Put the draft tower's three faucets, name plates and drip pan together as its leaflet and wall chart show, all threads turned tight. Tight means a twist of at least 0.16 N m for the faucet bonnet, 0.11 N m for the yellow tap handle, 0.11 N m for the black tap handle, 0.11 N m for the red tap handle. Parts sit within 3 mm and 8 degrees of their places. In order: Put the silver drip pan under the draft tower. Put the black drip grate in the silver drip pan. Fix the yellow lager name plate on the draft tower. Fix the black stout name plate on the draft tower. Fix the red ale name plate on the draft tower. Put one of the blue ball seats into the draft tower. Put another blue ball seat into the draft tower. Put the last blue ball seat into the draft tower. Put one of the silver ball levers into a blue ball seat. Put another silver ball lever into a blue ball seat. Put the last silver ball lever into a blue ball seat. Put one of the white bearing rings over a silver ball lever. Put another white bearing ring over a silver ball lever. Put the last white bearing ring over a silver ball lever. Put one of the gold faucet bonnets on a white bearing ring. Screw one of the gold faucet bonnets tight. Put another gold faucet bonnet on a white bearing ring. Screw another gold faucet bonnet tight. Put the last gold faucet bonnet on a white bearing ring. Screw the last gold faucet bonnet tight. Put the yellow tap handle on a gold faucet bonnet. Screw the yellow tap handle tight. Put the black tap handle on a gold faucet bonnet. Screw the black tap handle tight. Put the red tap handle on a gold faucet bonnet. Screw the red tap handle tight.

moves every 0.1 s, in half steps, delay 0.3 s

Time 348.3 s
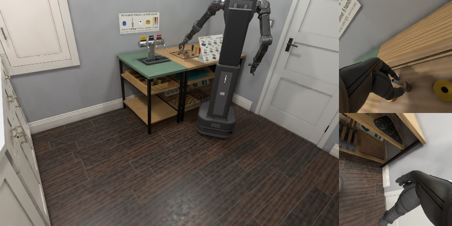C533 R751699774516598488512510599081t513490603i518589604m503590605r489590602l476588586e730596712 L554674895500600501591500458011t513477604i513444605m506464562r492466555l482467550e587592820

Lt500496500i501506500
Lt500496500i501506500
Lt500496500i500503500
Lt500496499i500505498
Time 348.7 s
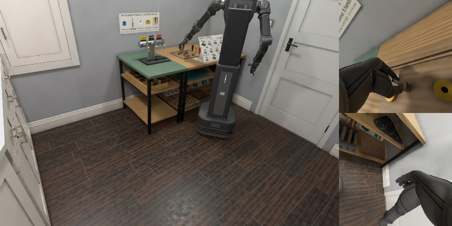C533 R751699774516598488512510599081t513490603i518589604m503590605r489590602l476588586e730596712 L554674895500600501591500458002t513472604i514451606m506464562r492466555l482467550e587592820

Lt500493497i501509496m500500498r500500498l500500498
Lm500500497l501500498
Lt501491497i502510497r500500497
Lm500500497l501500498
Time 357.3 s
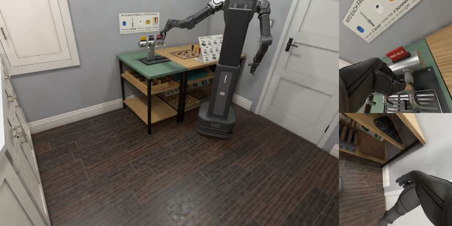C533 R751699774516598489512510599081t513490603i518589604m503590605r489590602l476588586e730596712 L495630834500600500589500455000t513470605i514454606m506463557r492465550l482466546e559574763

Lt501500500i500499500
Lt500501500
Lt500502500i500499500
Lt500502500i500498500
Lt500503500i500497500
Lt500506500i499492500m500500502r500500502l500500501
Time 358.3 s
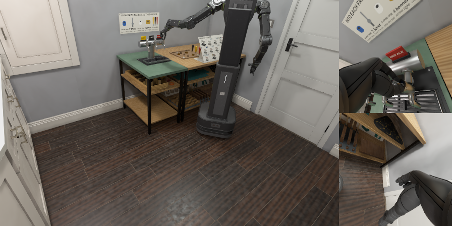C533 R751699774516598489512510599081t513490603i518589604m503590605r489590602l476588586e730596712 L495630834500600500589500455006t513475605i513449606m506463558r492465551l482466546e559574763

Lr500500502l500500502
Lm500499501
hold
L503490499r500501501
L503474499
L503458499
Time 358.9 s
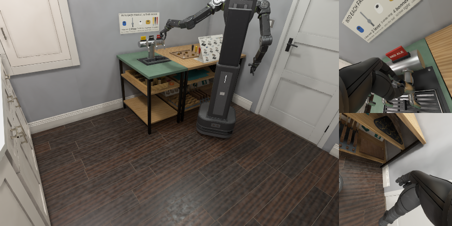C533 R751699774516598489512510599081t513490603i518589604m503590605r489590602l476588586e730596712 L495630834500600500589500455011t513477604i513444606m506464562r492465554l482467550e559574763

L502448501
L503454502
hold
hold
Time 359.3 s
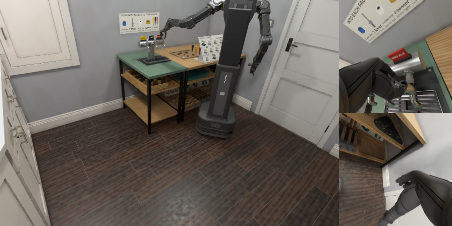C533 R751699774516598489512510599081t513490603i518589604m503590605r489590602l476588586e730596712 L495626834500600500589500455011t513477604i513444606m506463562r492466555l482467550e559573762

L502496501
hold
hold
Li500499500
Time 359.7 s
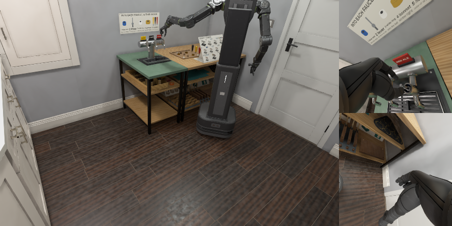C533 R751699774516598489512510599081t513490603i518589604m503590605r489590602l476588586e730596712 L495621834500600500589500455011t513477604i513444606m506463562r492466555l482467550e558572761

Lt499507502i499491501
Lt499519502i499479501
Lt500528500i500472499
Lt501525497i501477496
Lt501516497
Lt500507498i501495499
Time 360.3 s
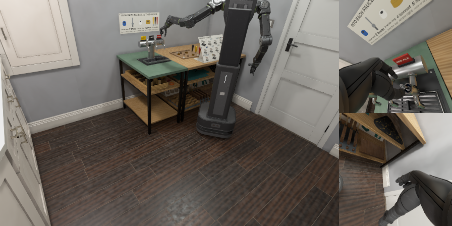C533 R751699774516598489512510599081t513490603i518589604m503590605r489590602l476588586e730596712 L495621834500600500589500455024t512485606i512434607m506463562r492466555l482467550e558572761

hold
hold
hold
L527500503500504500500t500494501i499509499
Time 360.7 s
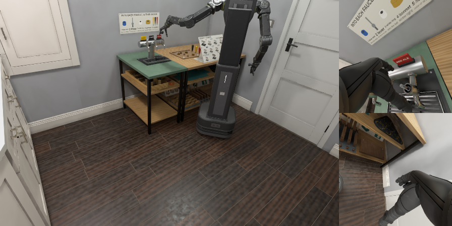C533 R751699774516598489512510599081t513490603i518589604m503590605r489590602l476588586e730596712 L495621834500600500589500455060t513510604i513411604m506463562r492466555l482467550e558572761

L552504507500510500500t500491500i499511497e511504476
L585512512501512503500t500488495i500512492e520514468
L606522516501512503500t500487488i500511488e526522467
L624528517502510501500t500489488i501511491
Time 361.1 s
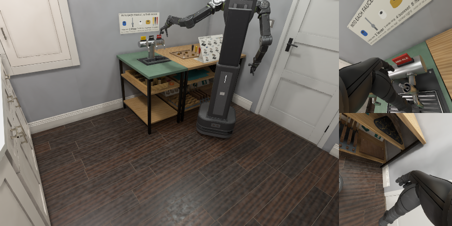C533 R751699774516598489512510599081t513490603i518589604m503590605r490590602l476588586e730596712 L497621835500600500589500453054t513507604i513417604m506463562r492466555l482467550e558572761

L632532520501508498500t501489491i501510495
L634534521501508498500t500492497i500502499
L635536522t500497499i500502499m500500499r500500499l501500499
L632536520501506498500t500498500i500503500m499500500r499500500l501500500e538538493
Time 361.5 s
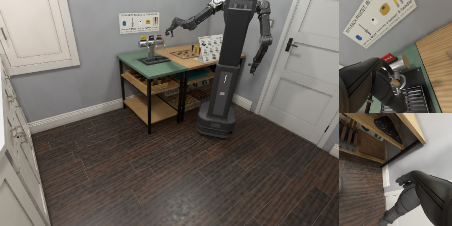C533 R751699774516598489512510599081t513490603i518589604m503590605r489590602l476588586e730596712 L514625837498600500585501448031t513491593i513433592m506463562r492466555l482467550e562575755

L627536520501506498500t500501499i500501499e537536498
L617532518500506500500t500497499i500503499m500500499r500500499l500500499e535532501
L605528515500506500500t500500499i500502500m500500501r500500501l499500500e533532504
L588524514t500501500i500501500l500500501e527528506
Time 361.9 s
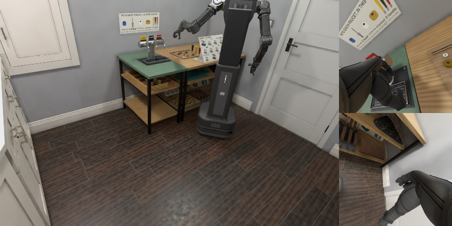C533 R751699774516598489512510599081t513490603i518589604m503590605r489590602l476588586e730596712 L536631841499600500583501445023t513485591i513437591m505463562r491466555l482467550e569582753

L572520510501504498500t500498500i500503500m500500499r500500499l500500499
L545512507t500498500i500500501m500501500r500499500l501500500
Li500502500m500500499r500500499l501500499
Li500499500m500500501r500500501l500500501
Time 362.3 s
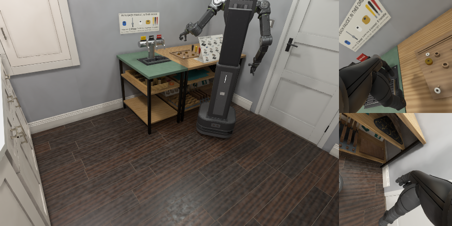C533 R751699774516598489512510599081t513490603i518589604m503590605r489590602l476588586e730596712 L553636843498600501582502443022t513485590i514439591m505463562r491467556l482467550e575588753

hold
L502500501
hold
hold
hold
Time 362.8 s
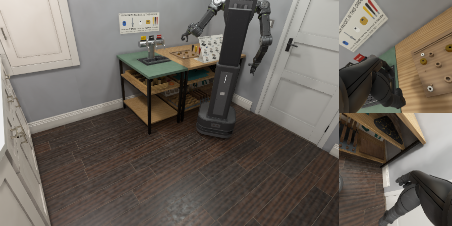C533 R751699774516598489512510599081t513490603i518589604m503590605r489590602l476588586e730596712 L557637844499600501581501442019t513483590i514439591m505463562r491466556l482467550e577590754

L500500500
hold
L500502500
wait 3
B499501500
B494505500
B483513500
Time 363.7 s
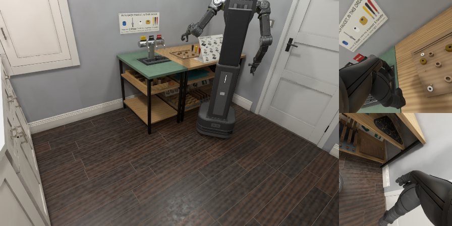C533 R751699774516598489512510599081t513490603i518589604m503590605r489590602l476588586e730596712 L557637844499600501581501442019t513483590i514439591m505463562r491466556l482467550e577590754

B472522500
L491500492 B462530501
B456535501
B455536500
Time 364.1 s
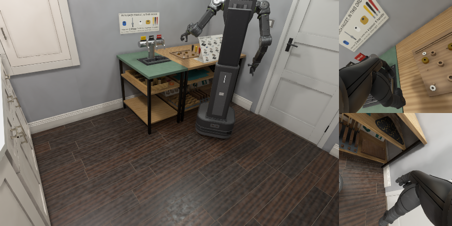C533 R745700770515598488512510599081t513490603i518589604m503590605r489590602l476588586e724596707 L552637840498600501581502442019t513483590i514439591m505463562r491466556l482467550e570590748

B457535500
B462530500
B471523500
B482514500
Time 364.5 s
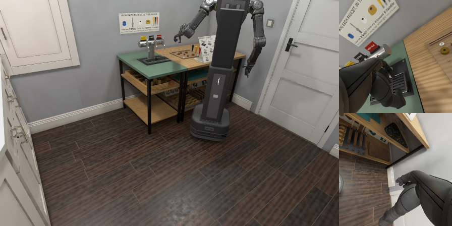C533 R727699756516598489512509599081t513490603i518589604m503590605r489590602l476588586e709596696 L533637825499600501581501442019t513483590i514439591m505463562r491466556l482467550e556590737

hold
hold
hold
hold
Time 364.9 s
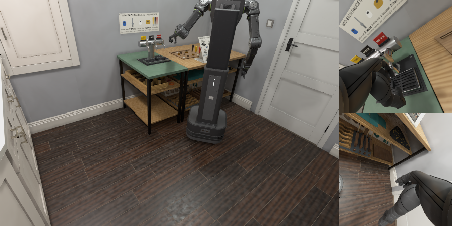C533 R716699747516598489512509599081t513490603i518589604m503590605r490590602l476588586e696596686 L522637816499600501581501442019t513483590i514439591m505463562r491466556l482467550e543590727

hold
hold
hold
hold
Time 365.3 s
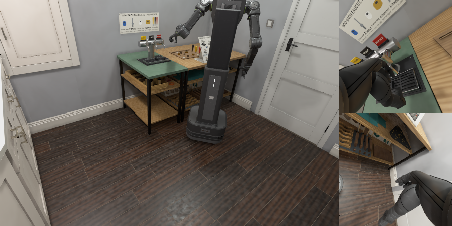C533 R717700748516598488512510599081t513490603i518589604m503590605r489590602l476588586e696596686 L523637818499600501581502442019t513483590i514439591m505463562r491466556l482467550e542590727

hold
L516514515
L530530527
L546548544
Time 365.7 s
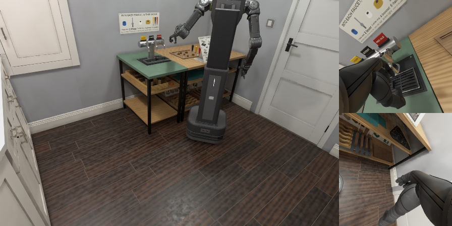C533 R717699748516598489512510599081t513490603i518589604m503590605r489590602l476588586e696596686 L523637817499600501581501442019t513483590i514439591m505463562r491466556l482467550e542590727

L558560554
L567568562
L574574566
L576576567
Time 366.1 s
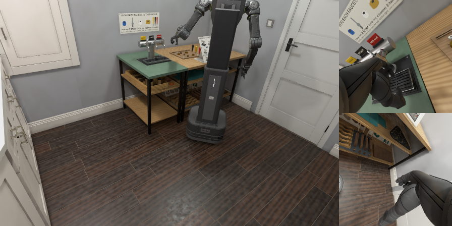C533 R717699748516598489512510599081t513490603i518589604m503590605r489590602l476588586e696596686 L527643822499600501581501442019t513483590i514439591m505463562r491466556l482467550e545593731

L576576567502498501500e552540574
L574576566
L574574566
L569572563
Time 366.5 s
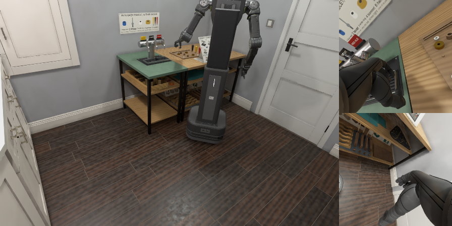C533 R717699748516598489512510599081t513490603i518589604m503590605r489590602l476588586e696596686 L539656833499600501582501442019t513483590i514439591m505463562r491466556l482467550e552601742

L563566557
L552558548
L546550539
L536544530
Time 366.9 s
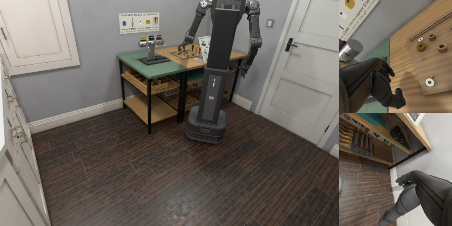C533 R717699748516598488512510599081t513490603i518589604m503590605r489590602l476588586e696596686 L552670846498600501582502443019t513483590i514439591m505463562r491466556l482467550e564608758

L526536522500498500500
L516524512
hold
hold
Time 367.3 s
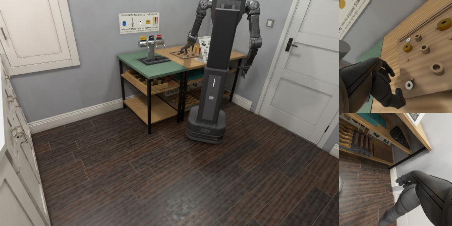C533 R717700748516598488512510599081t513490603i518589604m503590605r489590602l476588586e696596686 L559677851498600501582502443019t513483590i514439591m505463562r491466556l482467550e570609765

hold
hold
hold
hold
L498498499
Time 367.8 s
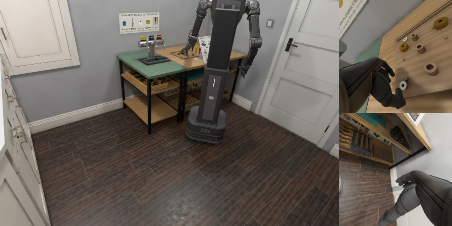C533 R717700748516598488512510599081t513490603i518589604m503590605r489590602l476588586e696596686 L560679852498600501582502444019t513483590i514439591m505463562r491466556l482467550e572609768

hold
hold
L498500499
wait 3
L500510500502500501500
L500522500
L501532498
L501534498
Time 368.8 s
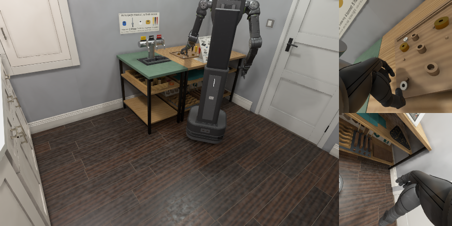C533 R717700748516598488512510599081t513490603i518589604m503590605r489590602l476588586e696596686 L560679852498600501583502444019t513483590i514439591m505463562r491466556l482467550e572609768

L500528500
L500520500
L500514500
hold
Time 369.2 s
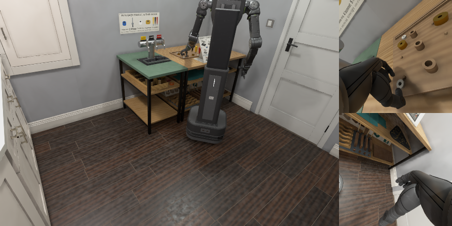C533 R717700748516598488512510599081t513490603i518589604m503590605r490590602l476588586e696596686 L560685852498600502582503444019t513483590i514439591m505463562r491466556l482467550e573609770

L500504500
hold
hold
hold
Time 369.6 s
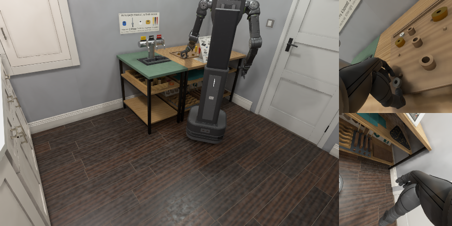C533 R717700748516598488512510599081t513490603i518589604m503590605r489590602l476588586e696596686 L560687852498600502583503444019t513483590i514439591m505463562r491466556l482467550e574608771

Lt501498500i500502500
Lt501495500i500505500
hold
Li500505500
Lt500498500i500505500
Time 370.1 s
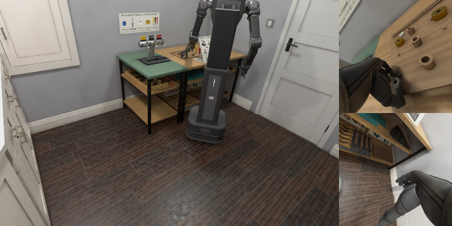C533 R717700748516598488512510599081t513490603i518589604m503590605r489590602l476588586e696596686 L560687852498600502582503444018t514482590i514440591m505463562r491466556l482467550e574608772

Lt500498500i500505500
Lt500498500i500505500
Lt500501500i500501500
Lt500498499i500503498m500500499r500500499l501500499
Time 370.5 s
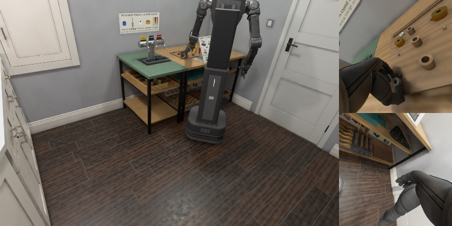C533 R717700748516598488512510599081t513490603i518589604m503590605r489590602l476588586e696596686 L560687852498600502582503444010t514478590i515446592m505463562r491466556l482467550e574608772

Lt501495498i501505497m500500497r500500497l501500498
Lt501494498
Lt501493498i501507498m500500497l501500498
Li501507497m500500497r500500498l501500498
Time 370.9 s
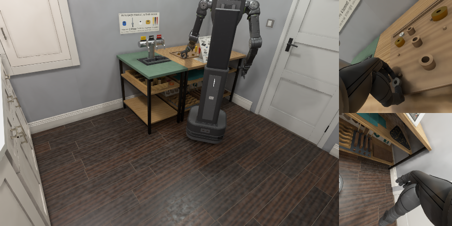C533 R717700748516598488512510599081t513490603i518589604m503590605r489590602l476588586e696596686 L560687852498600502582503444009t514477590i515448591m505463562r491466555l482467550e574608772

Lr500500498
Lm500500497r500500498l500500498
hold
Lm500500498r500500498l500500498
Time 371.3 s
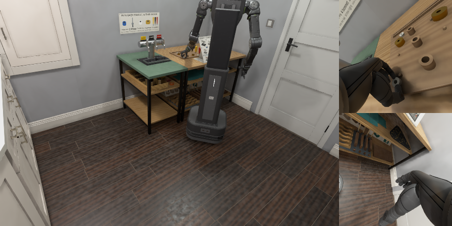C533 R717700748516598488512510599081t513490603i518589604m503590605r489590602l476588586e696596686 L560687852498600502582503444008t515476590i515448592m505463557r492467552l483467547e574608772

Lm500500498r500500498
hold
L500494500m500499498r500499498l500499499
L501488498
L499480497
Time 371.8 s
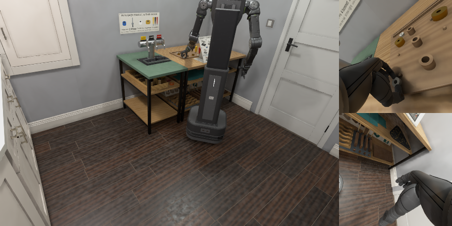C533 R717700748516598488512510599081t513490603i518589604m503590605r489590602l476588586e696596686 L560687852498600502582503444008t515476591i515448592m505463554r492467549l482467545e574608772

L499474497
L498470499r500499499l500499499
L500472500
L500480500
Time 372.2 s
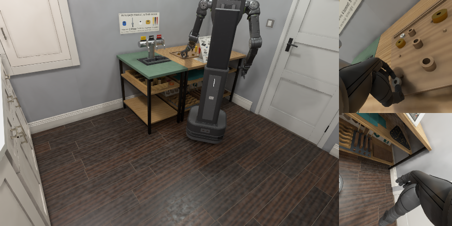C533 R717700748516598488512510599081t513490603i518589604m503590605r489590602l476588586e696596686 L560685852498600502582503444008t515476591i515448592m505462553r492466548l482466544e574609771

hold
Lr499499500
hold
hold
